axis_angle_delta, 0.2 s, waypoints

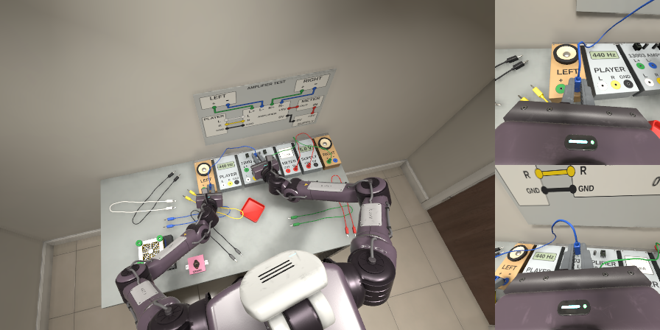R 657 -133 965, 90 14 -42, 15 -99 0, 11. L 603 97 871, 83 -16 -53, -19 -98 0, 11. Base. Camera 89 66 2067, 43 -12 -89, -26 -97 0

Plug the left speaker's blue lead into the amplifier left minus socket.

right position: 0.0 0.0 0.0; gripper: 0.0
left position: -0.1 0.1 -1.1; rotation: -0.26 0.26 -0.93 0.8; gripper: 0.0
base: -0.1 -0.1 0.0
